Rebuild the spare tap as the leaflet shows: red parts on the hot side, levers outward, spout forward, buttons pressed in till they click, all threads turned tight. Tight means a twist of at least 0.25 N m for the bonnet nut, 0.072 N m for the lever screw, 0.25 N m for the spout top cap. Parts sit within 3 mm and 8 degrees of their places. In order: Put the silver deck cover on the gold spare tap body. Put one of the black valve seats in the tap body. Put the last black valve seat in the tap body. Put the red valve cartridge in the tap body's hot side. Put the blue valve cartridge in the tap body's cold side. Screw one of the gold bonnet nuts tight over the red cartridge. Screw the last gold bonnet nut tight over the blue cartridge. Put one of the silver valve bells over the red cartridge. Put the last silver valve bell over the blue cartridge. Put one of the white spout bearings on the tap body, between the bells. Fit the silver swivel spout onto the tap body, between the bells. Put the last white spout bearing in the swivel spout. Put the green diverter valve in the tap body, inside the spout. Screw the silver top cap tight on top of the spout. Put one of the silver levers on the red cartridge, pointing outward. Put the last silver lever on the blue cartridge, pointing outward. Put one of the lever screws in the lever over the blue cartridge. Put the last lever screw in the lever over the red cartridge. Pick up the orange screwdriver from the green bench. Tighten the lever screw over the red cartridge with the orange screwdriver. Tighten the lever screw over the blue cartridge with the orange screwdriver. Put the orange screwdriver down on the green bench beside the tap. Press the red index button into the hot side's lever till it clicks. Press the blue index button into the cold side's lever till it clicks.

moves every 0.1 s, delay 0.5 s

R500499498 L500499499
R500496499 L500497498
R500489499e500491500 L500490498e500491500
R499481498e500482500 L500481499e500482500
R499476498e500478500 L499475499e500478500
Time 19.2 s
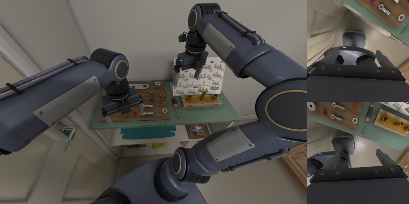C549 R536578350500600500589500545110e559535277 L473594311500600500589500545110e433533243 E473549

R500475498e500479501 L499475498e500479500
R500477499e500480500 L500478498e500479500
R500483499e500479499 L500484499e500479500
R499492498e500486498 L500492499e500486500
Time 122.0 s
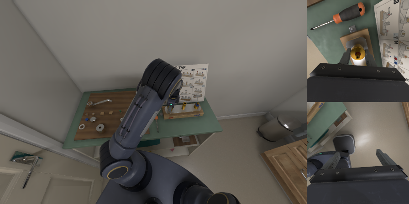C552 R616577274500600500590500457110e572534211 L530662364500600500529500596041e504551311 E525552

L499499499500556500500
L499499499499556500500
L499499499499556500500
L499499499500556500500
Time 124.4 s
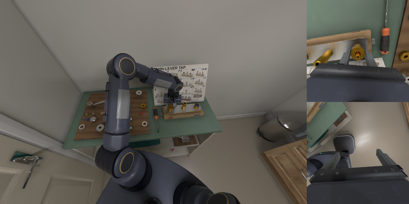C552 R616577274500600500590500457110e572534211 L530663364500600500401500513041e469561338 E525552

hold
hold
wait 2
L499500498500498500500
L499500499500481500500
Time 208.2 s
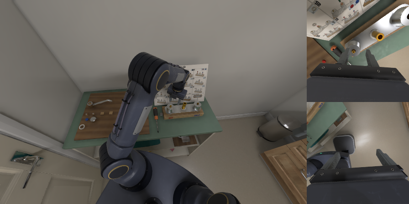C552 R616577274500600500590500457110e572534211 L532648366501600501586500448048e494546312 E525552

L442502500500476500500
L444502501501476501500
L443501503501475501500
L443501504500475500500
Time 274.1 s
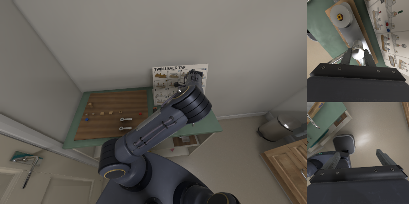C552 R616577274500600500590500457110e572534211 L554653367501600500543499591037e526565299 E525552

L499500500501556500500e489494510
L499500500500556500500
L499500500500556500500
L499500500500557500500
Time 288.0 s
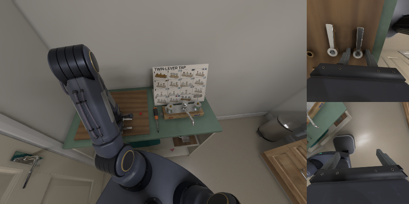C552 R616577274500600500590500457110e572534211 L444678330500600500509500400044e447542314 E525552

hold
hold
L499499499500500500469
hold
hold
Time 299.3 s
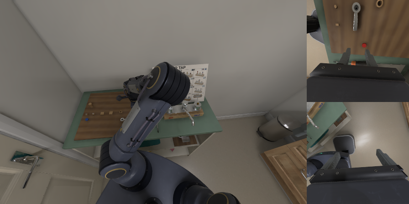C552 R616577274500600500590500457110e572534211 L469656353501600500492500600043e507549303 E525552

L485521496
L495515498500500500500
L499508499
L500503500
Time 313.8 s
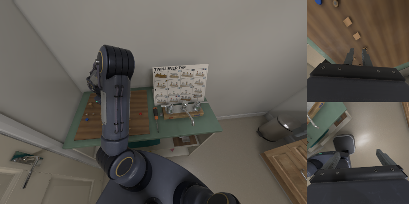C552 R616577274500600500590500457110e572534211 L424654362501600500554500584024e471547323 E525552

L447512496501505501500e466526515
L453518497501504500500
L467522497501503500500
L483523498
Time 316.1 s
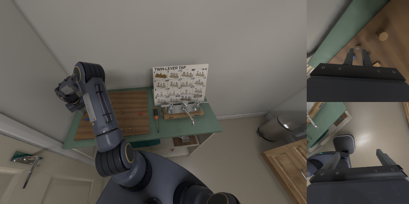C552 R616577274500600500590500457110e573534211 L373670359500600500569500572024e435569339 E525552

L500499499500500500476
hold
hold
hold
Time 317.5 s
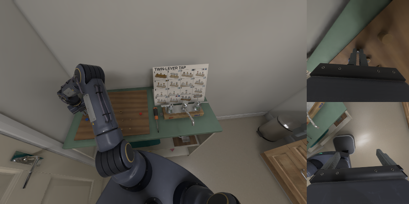C552 R616577274500600500590500457110e573534211 L373675360500600500569500572007e434572340 E525552

L555489504500504500500e536476489
L554490503500504500500e533478487
L556490503500505499500e533480485
L555490503500505499500
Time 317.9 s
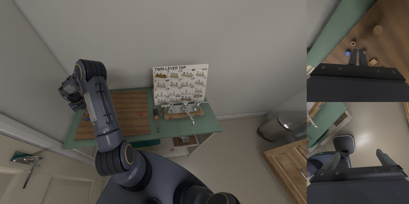C552 R616577274500600500590500457110e573534211 L380668360500600501571500571007e439565337 E525552

L554491503499505500500
L554492504499505500500
L556492504500505500500
L554491503500506500500
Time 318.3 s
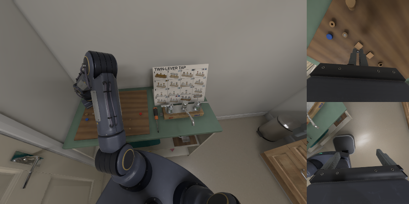C552 R616577274500600500590500457110e573534211 L400664362500600501574500567007e453555333 E525552

L556491503500506499500e532493483
L554491503500506499500
L554491503500506500500
L555491503500506500500
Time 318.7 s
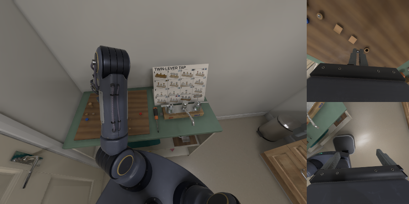C552 R616577274500600500590500457110e572534211 L427660364500600500580500560007e467548325 E525552

L555492503500506499500
L555492503500507499500
L555491502500507500500e528503485
L554491502500506500500e528505485
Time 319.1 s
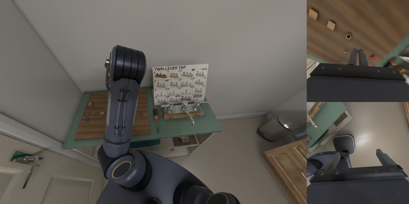C552 R616577274500600500590500457110e572534211 L448657365500600501584500554007e480545318 E525552

L554491501500506499500e524506486
L555491501500506499500
L554491501500506500500
L553492501500506500500
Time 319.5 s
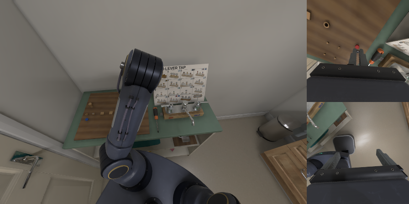C552 R616577274500600500590500457110e572534211 L475653367500600500590500544007e491544310 E525552

L553492501500506499500
L554491501500506499500
L555491500500506499500e521513494
L555491500500506500500
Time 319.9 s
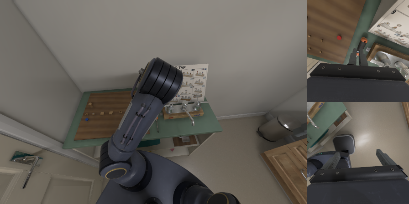C552 R616577274500600500590500457110e572534211 L499649368500600500593500536007e503546303 E525552

L553491501500505500500
L554491501500505499500
L554492501500505499500
L554492500500505499500
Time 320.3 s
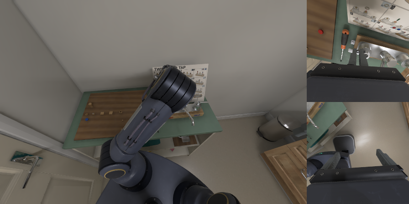C552 R616577274500600500590500457110e572534211 L523646368500600500596500528007e511550300 E525552

L554493500500505499500e518527509
L553496501501504499500
L547504501501503499500
L540511501500503499500
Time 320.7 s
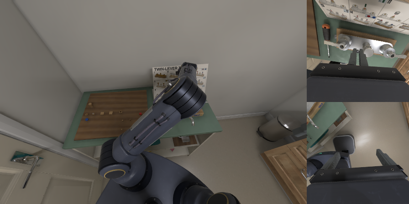C552 R616577274500600500590500457110e572534211 L543643369499600500598501521007e519557299 E525552

L525516501
L510517500500501499500
L502512499
L499505500
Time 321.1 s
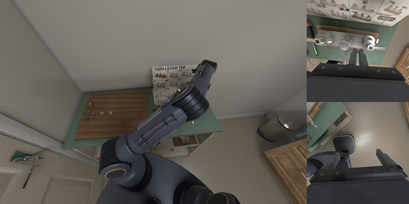C552 R616577274500600500590500457110e572534211 L570640369499600501599500514007e526568303 E525552

L498501500
hold
hold
hold
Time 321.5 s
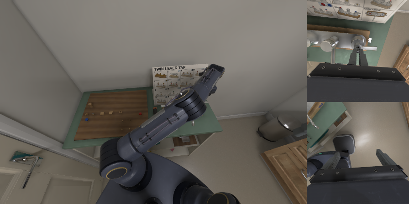C552 R616577274500600500590500457110e572534211 L579647369500600500599500511007e530579308 E525552

hold
hold
L497499500
hold
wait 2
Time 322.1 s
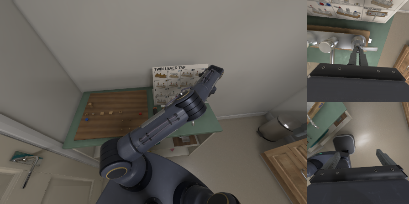C552 R616577274500600500590500457110e572534211 L579648369500600500599500511007e530579308 E525552

L499500500
L499501500500501500500
L499502500
L499504500
L498505499
L498505499
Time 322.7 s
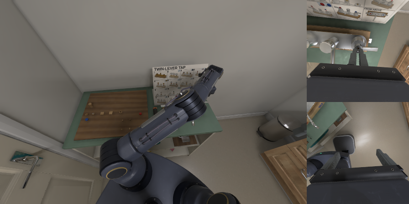C552 R616577274500600500590500457110e572534211 L579648369500600500599500511007e530579308 E525552

L499504499
L499505500
L498505500
hold
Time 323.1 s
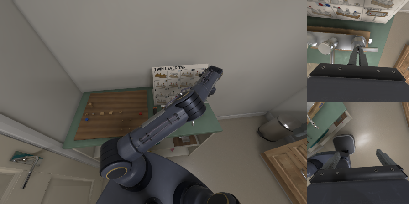C552 R616577274500600500590500457110e572534211 L579649369500600500599500510007e530580308 E525552

hold
L499499499
hold
hold
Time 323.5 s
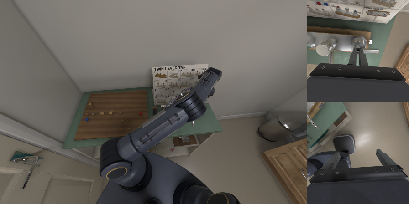C552 R616577274500600500590500457110e572534211 L579651369500600500599500510007e531580308 E525552

hold
hold
hold
L498499500500500500510
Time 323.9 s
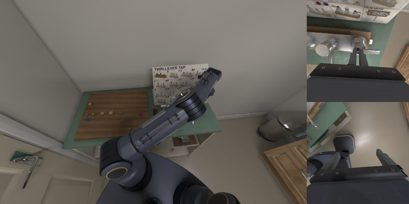C552 R616577274500600500590500457110e572534211 L579652369500600500599500510007e531580308 E525552

L498499500500500500508
hold
L499500499
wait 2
L498496499
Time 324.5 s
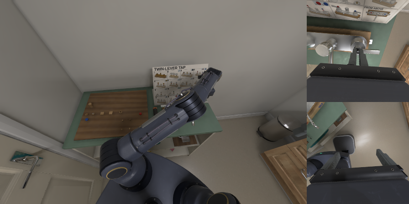C552 R616577274500600500590500457110e572534211 L579652369500600500599500510007e531580308 E525552

L497489499
L488483499500499500500
L474481499500498500500
L460484498500497500500
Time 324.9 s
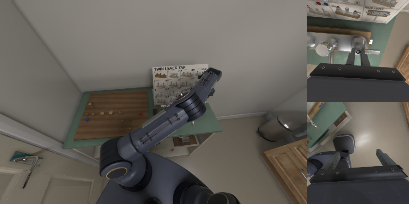C552 R616577274500600500590500457110e572534211 L579652369500600500599500510015e531581308 E525552

L449490497500496500500
L445497496500496500509
L444501497500496500500e485475488
L445503497500496500500
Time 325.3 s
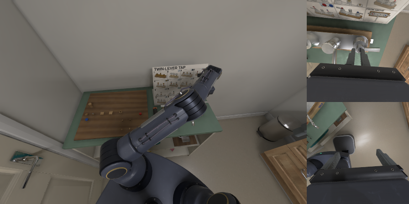C552 R616577274500600500590500457110e571534211 L577648369500600500599500511015e530577307 E525552

L444503497500495501500
L443503497500495501500
L444503497500495500500
L444504497500495500500
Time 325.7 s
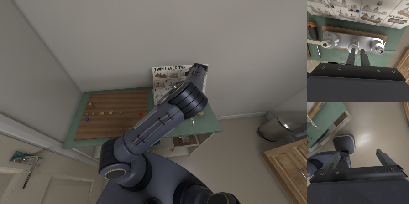C552 R616577274500600500590500457110e572534211 L555644368500600500599500517015e523563301 E525552

L445504496500495501500e483488502
L445503497500494501500e483490503
L444503497500494500500e481490506
L445504497500494500500
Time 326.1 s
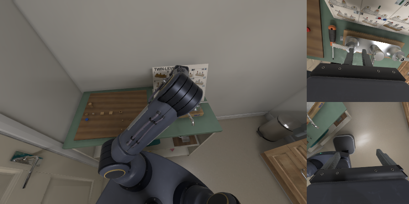C552 R616577274500600500590500457110e572534211 L531646367500600500597500524024e515554299 E525552

L445504497500494500500
L444504497500494501500
L445504496500495501500
L445503496500495500500
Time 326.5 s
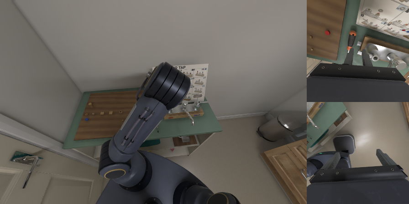C552 R616577274500600500590500457110e572534211 L508648366500600500595500531024e507547300 E525552

L446503497500494500500
L446504497500494500500e479499514
L446504497500495501500
L445504497500494501500
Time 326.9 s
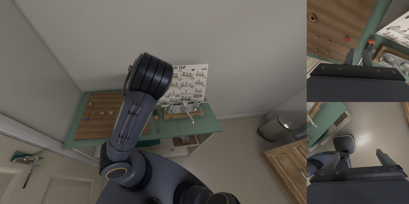C552 R616577274500600500590500457110e572534211 L484650365500600500592500540024e497543304 E525552

L446504497500494500500
L445503496500495500500
L445503496500495500500
L445504497500495500500
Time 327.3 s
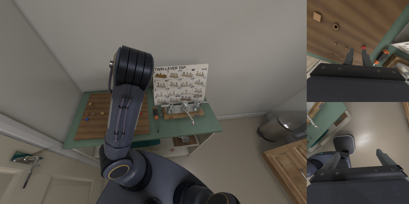C552 R616577274500600500590500457110e572534211 L461652364500600500588500547024e486542309 E525552

L446504497500495501500e476510517
L445503497501495501500e476512517
L445503496501495500500
L446505496500496500500
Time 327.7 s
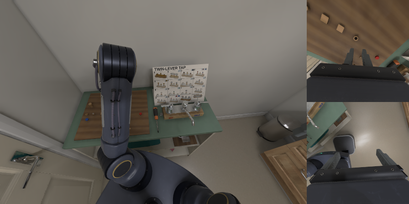C552 R616577274500600500590500457110e572534211 L437653363500600500584500554024e474542316 E525552

L446508497500496501500
L450512497500496500500
L457518497500497500500
L467522497501498501500
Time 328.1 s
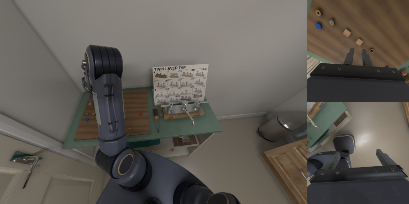C552 R616577274500600500590500457110e572534211 L414655362500600500580500560024e462546323 E525552

L483522498501498501500
L494516499
L499509499e500508506
L500503499
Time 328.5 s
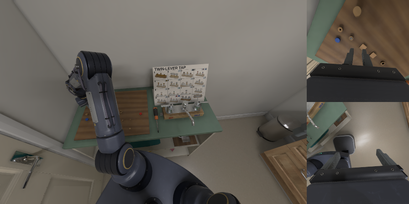C552 R616577274500600500590500457110e573534211 L394659361500600500577500564024e449554331 E525552

hold
hold
hold
hold
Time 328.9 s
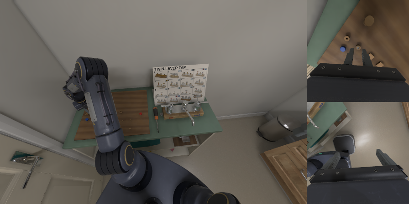C552 R616577274500600500590500457110e573534211 L385668361500600500575500566024e442562336 E525552

L502499499
hold
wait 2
L500503498
L500507498
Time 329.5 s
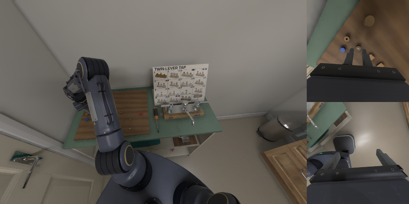C552 R616577274500600500590500457110e573534211 L385669361500600500575500566024e442563337 E525552

L501510499
L500511499
L500510499
L500508499
hold
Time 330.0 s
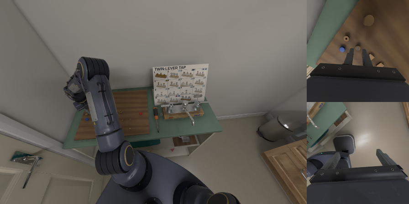C552 R616577274500600500590500457110e573534211 L385669361500600500575500566024e443563337 E525552

hold
L500499499500500500476
hold
hold
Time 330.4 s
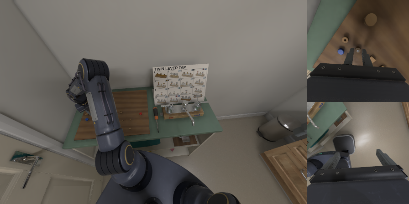C552 R616577274500600500590500457110e573534211 L385674361500600500575500566024e441565338 E525552

hold
hold
hold
hold
hold
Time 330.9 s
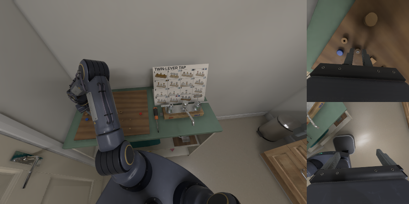C552 R616577274500600500590500457110e573534211 L385675361500600500575500566024e441566339 E525552

hold
hold
L500492499
L502486499
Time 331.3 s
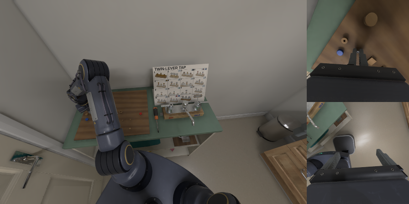C552 R616577274500600500590500457110e573534211 L385675361500600500575500566007e441566339 E525552

L512483499500501500500
L524482499500503500500
L538483499500504500500
L549485499500505499500
L553487500500505500500e532479485
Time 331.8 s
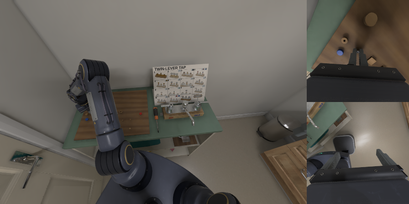C552 R616577274500600500590500457110e573534211 L385675361500600500575500566007e441565338 E525552

L554489500500506500500e533481485
L555489500500507500500e532483483
L553490500499507500500
L554490500500507499500
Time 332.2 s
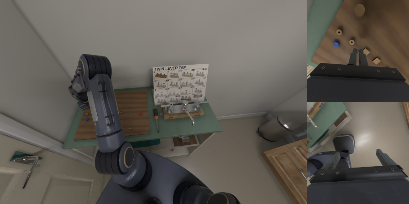C552 R616577274500600500590500457110e573534211 L395667361500600500577500564007e448557334 E525552

L553490500500507499500
L553489501500507500500
L553490501500507500500
L555490500500508499500e529495481
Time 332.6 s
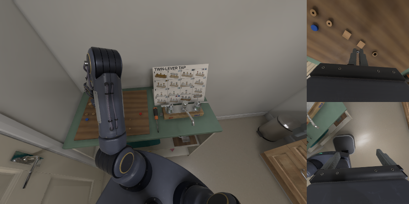C552 R616577274500600500590500457110e572534211 L415663361500600501582500558007e462549326 E525552

L553490500500508499500e528497482
L554490500500508500500
L553490500500508500500
L553490500500508500500
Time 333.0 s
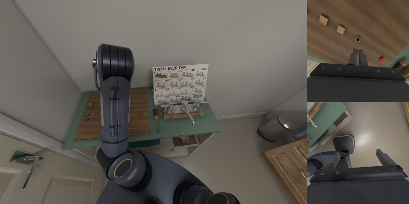C552 R616577274500600500590500457110e572534211 L441658362500600500588500548007e474543317 E525552

L553490501500508499500
L553489501500507499500
L553490501500507500500
L554490500500507500500e524507488
